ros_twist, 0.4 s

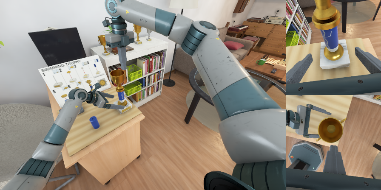R 685 -134 351, -1 1 -100, 40 -92 -1, 0. L 710 -64 90, 24 -71 -66, -95 -32 0, 128. Camera 135 -31 635, 70 -27 -66, -36 -93 0

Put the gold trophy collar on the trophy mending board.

right_twist: {linear: {x: 0.024, y: 0.022, z: -0.010}, angular: {x: 0.00, y: -0.01, z: 0.00}}
right_gripper: {position: 0.037}
left_twist: {linear: {x: 0.000, y: 0.000, z: 0.000}, angular: {x: 0.00, y: 0.00, z: 0.00}}
left_gripper: {position: 0.128}
